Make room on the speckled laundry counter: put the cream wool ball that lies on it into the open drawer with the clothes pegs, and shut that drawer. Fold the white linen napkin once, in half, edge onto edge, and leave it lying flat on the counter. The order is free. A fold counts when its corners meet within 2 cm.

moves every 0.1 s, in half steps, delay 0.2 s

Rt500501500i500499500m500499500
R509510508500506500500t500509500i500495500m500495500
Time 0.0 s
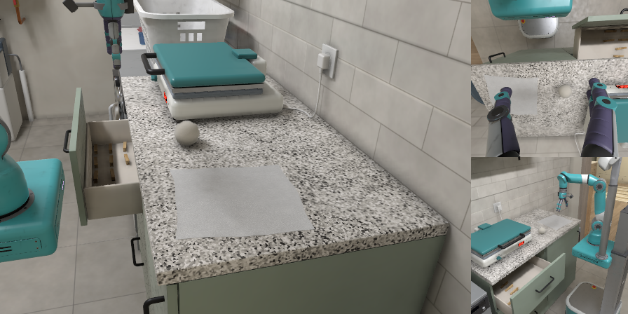C527 R439554472500600500472500596106t500437622i510562623m490562623e387507432

R525524521500514500500t500505500
R542538534500524500500t500504500i500496500m500496500
R554550542500530500500t500503500i500496500m500496500
R557556547500534500500t500503500i500496500m500496500
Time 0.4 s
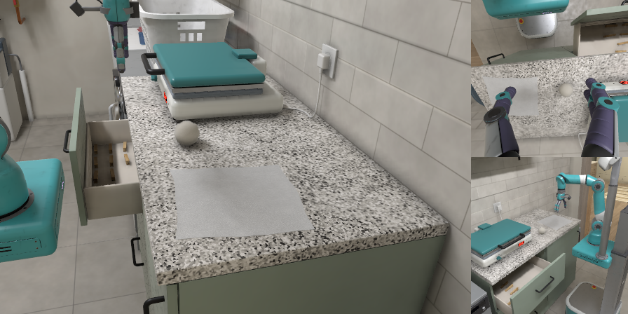C527 R442558475500600500478500598100t500443623i510558624m490558624e390508434

R558558549502536499500
R561556549502534499500t500503501i500497501m500497501
R560554548502534499500t500517502i500487502m500487502
R560556548500534497500t500504501i500496501m500496501
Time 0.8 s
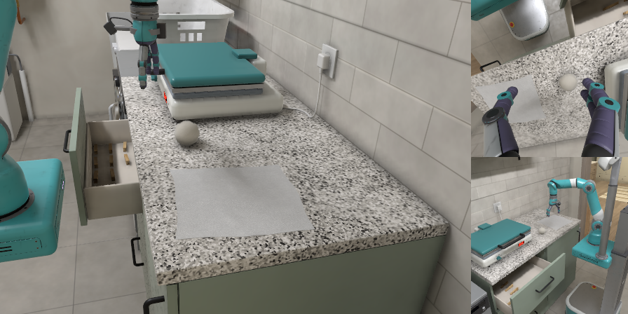C527 R454569485499600500503500600093t500446623i510553624m490553624e401511443

R558556549500536497500t500515501i500488501m500488501
R556552546502534499500t500491498i500506498m500506498
R551548542502530499500i500507498m500507498
R536532528502520499500
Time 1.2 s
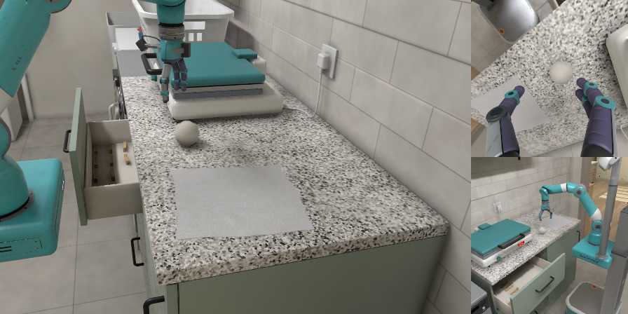C527 R467581495500600499529501596072t500457625i510544625m490544625e414519453

R514514512
R503502500
hold
hold
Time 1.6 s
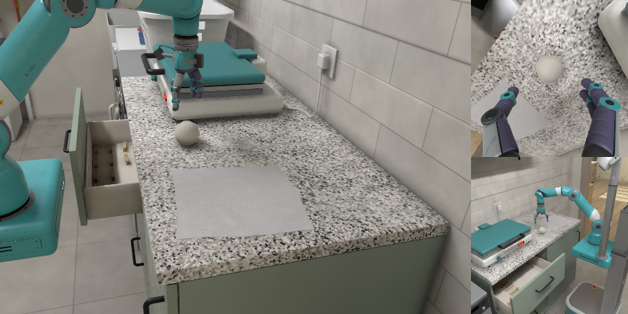C527 R473587500500600500540500592091t500447623i510552623m490552623e421526459

hold
R500518500500504500500t500502500i500499500m500499500
R500540500500508500500t500507501i500496501m500496501
R500560500500512500500t500501500i500499500m500499500
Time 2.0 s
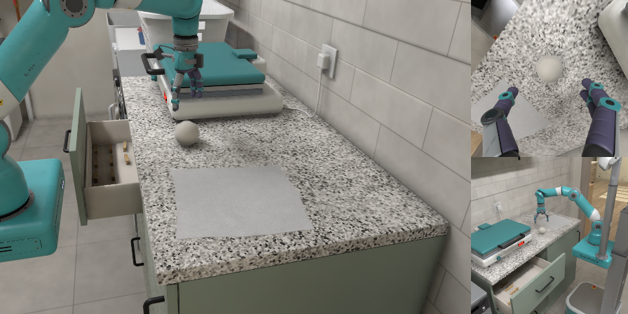C527 R473587500500600500540500592091t500446623i510552623m490552623e421526459

R500568500500516500500t500506501i500495501m500495501
R498568501500516500500t500512501i500491501m500491501
R500564500500514500500t500515500i500489501m500489501
R500550500500510500500t500494499i500504499m500504499
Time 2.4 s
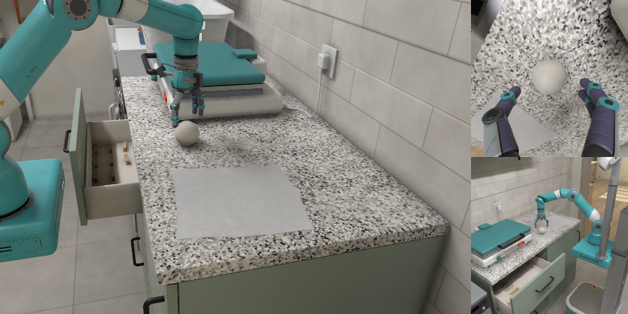C527 R473600500500600500549500587083t500452623i510549624m490549624e423527460

R500534500500508500500
R500518500
hold
R499500498
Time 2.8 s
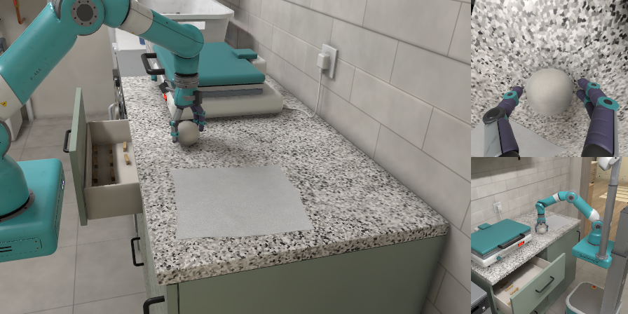C527 R473610500500600500555500584083t500451623i510549624m490549624e425530462

hold
Rt500508500i500496500m500496500
Rt500513500i500488500m500488500
Ri500488500m500488500
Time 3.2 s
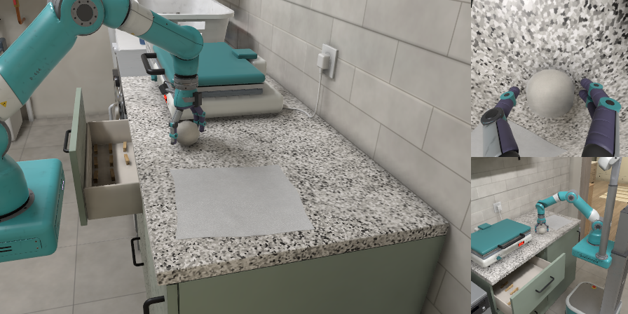C527 R472610500500600500555500584088t500449623i510551623m490551623e425530462

Ri500488500m500488500
Rt500503500i500488500m500488500
Rt500503500i500488500m500488500
Rt500495500i500500499m500501500
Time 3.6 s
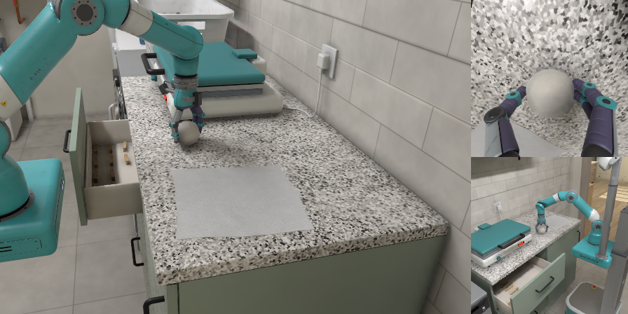C527 R472610500500600500555500584063t500461623i510538623m490538623e425530462

Rt500501500i500500499m500500499
R500496500t500504500i500499500m500500499
R493474498t500508500i500493500m500493500
R483450497500502500500i500492500m500492500
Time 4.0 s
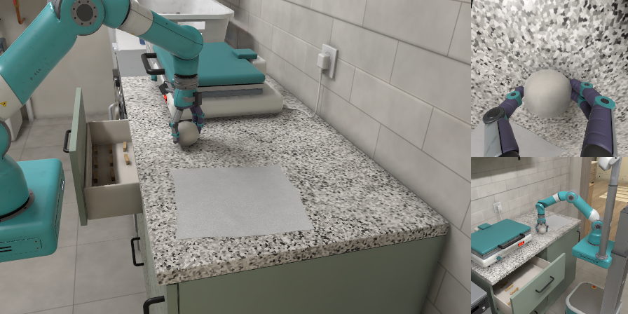C527 R472610500500600500555500584062t500458623i510535623m490535623e425530462

R460436500500510500500i500492499
R441438504500520500500t500507499m500493499
R427458509500528500500
R423480514500534500500
